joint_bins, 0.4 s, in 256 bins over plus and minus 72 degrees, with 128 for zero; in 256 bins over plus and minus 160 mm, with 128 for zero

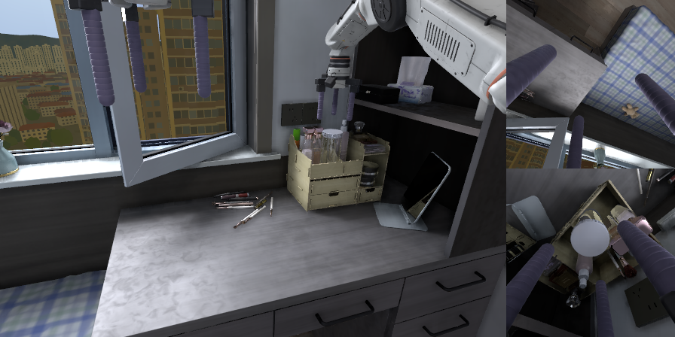R joints 132 33 -54 52 50 -92 9, 494 -807 343, 0 0 -100, 71 71 0, 95. L joints 154 -7 39 75 18 -97 69, 560 -71 504, 0 0 -100, 0 100 0, 116. Torso joints 756. Camera 264 207 550, 44 -82 -37, -88 -47 0

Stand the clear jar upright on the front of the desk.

127 128 129 129 128 131 126 209 128 128 128 128 128 128 128 255 128
